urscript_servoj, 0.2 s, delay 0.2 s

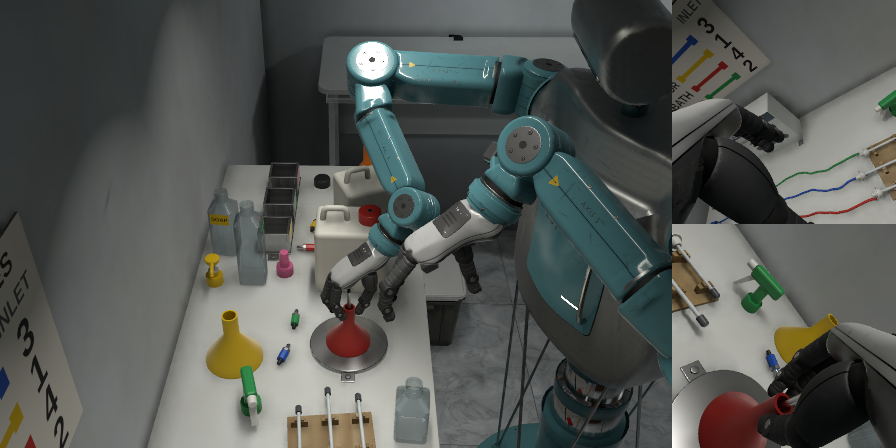R joints 104 31 -122 123 36 -74 110, 468 -123 889, 5 -4 -100, 100 -3 5, 16, tips 15 30 124, 22 61 125, 4 61 126. L joints 115 46 -74 120 79 -98 71, 462 171 1175, 0 0 -100, -100 0 0, 96, tips 15 12 123, 21 -106 124, 4 -106 125. Torso joints 297. Base. Camera 776 783 1790, -24 -77 -60, -95 31 -1
servoj([1.8093, 0.5443, -2.1243, 2.1482, 0.6350, -1.2986, 1.9157]) # right
rq_move(212) # right
set_thumb([0.015, 0.030, 0.124]) # right
set_index([0.022, 0.061, 0.125]) # right
set_middle([0.004, 0.061, 0.126]) # right
servoj([2.0067, 0.8016, -1.2831, 2.0867, 1.3811, -1.7179, 1.2381]) # left
rq_move(0) # left
set_thumb([0.015, 0.012, 0.123]) # left
set_index([0.021, -0.106, 0.124]) # left
set_middle([0.004, -0.106, 0.125]) # left
set_torso([0.297])
set_base([0.000, 0.000, 0.0000])

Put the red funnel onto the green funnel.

servoj([1.9532, 0.5995, -2.0486, 2.2117, 0.8064, -1.2987, 1.8010]) # right
rq_move(155) # right
set_thumb([0.015, 0.018, 0.124]) # right
set_index([0.022, 0.075, 0.125]) # right
set_middle([0.004, 0.074, 0.126]) # right
servoj([1.9991, 0.8043, -1.2872, 2.0909, 1.3749, -1.7125, 1.2399]) # left
set_torso([0.300])
set_base([0.000, 0.000, 0.0001])
